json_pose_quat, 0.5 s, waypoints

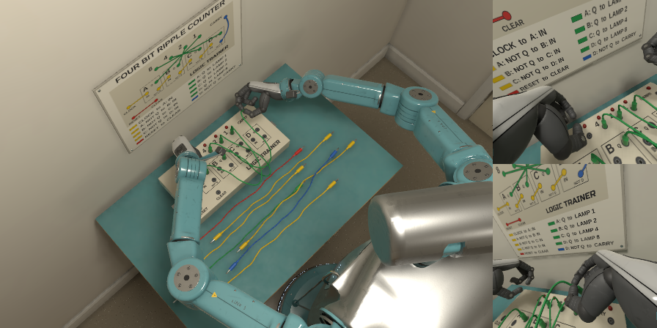R 641 -96 161, 0 84 -54, 100 0 0, 0, tips 18 38 106, 20 53 108, 6 44 63. L 651 76 122, -2 -34 -94, -100 0 2, 4, tips 18 -33 107, 18 -61 108, 6 -43 74. Base. Camera 151 345 1387, 27 -26 -93, -69 -73 0
{"right": {"position": [0.641, -0.096, 0.161], "rotation": [0.338, -0.622, -0.620, -0.339], "gripper": 0.000, "thumb": [0.018, 0.038, 0.106], "index": [0.020, 0.053, 0.108], "middle": [0.006, 0.044, 0.063]}, "left": {"position": [0.651, 0.076, 0.122], "rotation": [0.127, 0.696, -0.697, 0.115], "gripper": 0.004, "thumb": [0.018, -0.033, 0.107], "index": [0.018, -0.061, 0.108], "middle": [0.006, -0.043, 0.074]}, "base": [0.000, 0.000, 0.000]}

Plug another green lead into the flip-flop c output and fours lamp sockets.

{"right": {"position": [0.605, -0.028, 0.130], "rotation": [0.357, -0.612, -0.611, -0.354], "thumb": [0.019, 0.043, 0.103], "index": [0.020, 0.049, 0.104], "middle": [0.006, 0.045, 0.063]}, "left": {"position": [0.650, 0.140, 0.116], "rotation": [0.222, 0.602, -0.748, 0.171], "thumb": [0.018, -0.033, 0.106]}}
